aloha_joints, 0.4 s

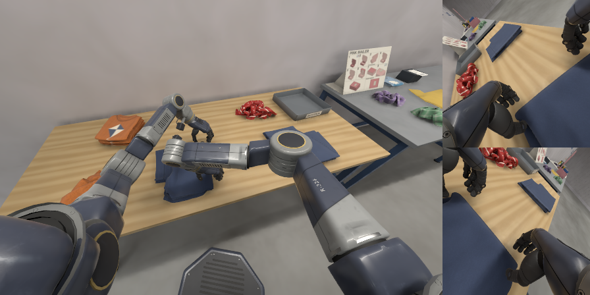R joints -22 80 -95 66 64 -106 140, 419 117 883, -7 9 -99, 59 -80 -11, 44, tips 15 17 124, 21 76 126, 4 76 125, -13 77 121, -28 79 109. L joints 26 64 -51 48 73 -84 -65, 613 189 882, -3 10 -99, -27 96 10, 44, tips 15 -17 125, 21 -77 126, 4 -77 126, -13 -77 122, -28 -79 109. Torso joints 572. Base. Head 9 49. Camera 112 13 1430, 65 10 -75, 15 -99 0
[0.462, 1.117, -0.892, 0.844, 1.270, -1.462, -1.127, 0.46, 0.015, -0.017, 0.125, 0.021, -0.077, 0.126, 0.004, -0.077, 0.126, -0.013, -0.077, 0.122, -0.028, -0.079, 0.109, -0.381, 1.400, -1.652, 1.147, 1.111, -1.847, 2.450, 0.46, 0.015, 0.017, 0.124, 0.021, 0.076, 0.126, 0.004, 0.076, 0.125, -0.013, 0.077, 0.121, -0.028, 0.079, 0.109, 0.572, 0.000, 0.000, 0.000, 0.151, 0.851]

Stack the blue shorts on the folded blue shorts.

[0.461, 1.098, -0.894, 0.841, 1.262, -1.446, -1.136, 0.46, 0.015, -0.017, 0.125, 0.021, -0.077, 0.126, 0.004, -0.076, 0.126, -0.013, -0.077, 0.122, -0.028, -0.079, 0.109, -0.378, 1.380, -1.659, 1.148, 1.096, -1.833, 2.455, 0.46, 0.015, 0.017, 0.124, 0.021, 0.076, 0.126, 0.004, 0.077, 0.125, -0.013, 0.078, 0.121, -0.028, 0.079, 0.109, 0.572, 0.000, 0.000, 0.000, 0.150, 0.850]
